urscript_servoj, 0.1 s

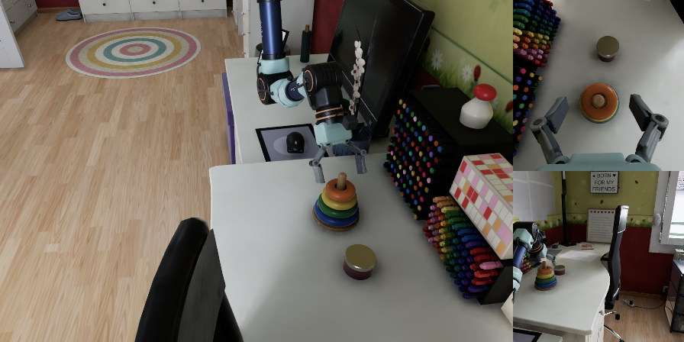R joints -13 8 118 -1 -88 1, 483 106 121, 60 12 -79, 21 -98 0, 96. Torso joints 211. Camera 1149 -179 705, -77 10 -63, 13 99 0
servoj([-0.2224, 0.1327, 2.0628, -0.0120, -1.5303, 0.0087])
rq_move(1)
set_torso([0.211])

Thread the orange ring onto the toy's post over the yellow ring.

servoj([-0.2225, 0.1867, 2.1622, -0.0122, -1.6856, 0.0068])
